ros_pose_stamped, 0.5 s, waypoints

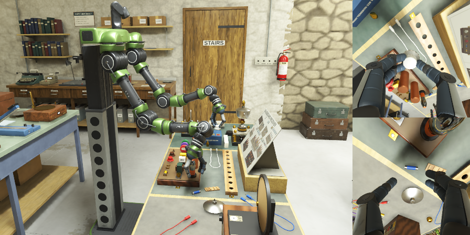R 548 -418 120, 2 -1 -100, 73 68 1, 60, tips 0 -39 146, 12 38 147, -12 38 147. L 667 47 231, 0 -1 -100, 77 -64 1, 18, tips 0 17 144, 12 -18 145, -12 -18 145. Base. Camera 631 -1693 801, -13 95 -29, 99 14 -1
right_pose: {position: {x: 0.5481, y: -0.4183, z: 0.1198}, orientation: {x: 0.401, y: 0.916, z: -0.002, w: 0.014}}
right_gripper: {position: 0.0598}
right_thumb: {thumb_x: 0.0000, thumb_y: -0.0393, thumb_z: 0.1456}
right_index: {index_x: 0.0115, index_y: 0.0376, index_z: 0.1467}
right_middle: {middle_x: -0.0115, middle_y: 0.0375, middle_z: 0.1468}
left_pose: {position: {x: 0.6674, y: 0.0474, z: 0.2314}, orientation: {x: 0.905, y: 0.426, z: 0.001, w: 0.003}}
left_gripper: {position: 0.0179}
left_thumb: {thumb_x: 0.0000, thumb_y: 0.0171, thumb_z: 0.1435}
left_index: {index_x: 0.0115, index_y: -0.0180, index_z: 0.1450}
left_middle: {middle_x: -0.0115, middle_y: -0.0178, middle_z: 0.1451}
base: {forward: 0.0000, left: 0.0000, turn_left: 0.000}

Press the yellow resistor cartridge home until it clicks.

right_pose: {position: {x: 0.5528, y: -0.4238, z: 0.1143}, orientation: {x: 0.401, y: 0.916, z: 0.001, w: 0.010}}
right_gripper: {position: 0.0599}
right_thumb: {thumb_x: 0.0000, thumb_y: -0.0393, thumb_z: 0.1455}
right_index: {index_x: 0.0115, index_y: 0.0384, index_z: 0.1467}
right_middle: {middle_x: -0.0115, middle_y: 0.0374, middle_z: 0.1468}
left_pose: {position: {x: 0.6729, y: 0.0412, z: 0.2286}, orientation: {x: 0.905, y: 0.426, z: 0.000, w: 0.000}}
left_gripper: {position: 0.0033}
left_thumb: {thumb_x: 0.0000, thumb_y: -0.0064, thumb_z: 0.1329}
left_index: {index_x: 0.0115, index_y: 0.0047, index_z: 0.1343}
left_middle: {middle_x: -0.0115, middle_y: 0.0026, middle_z: 0.1363}
base: {forward: 0.0006, left: -0.0011, turn_left: 0.001}
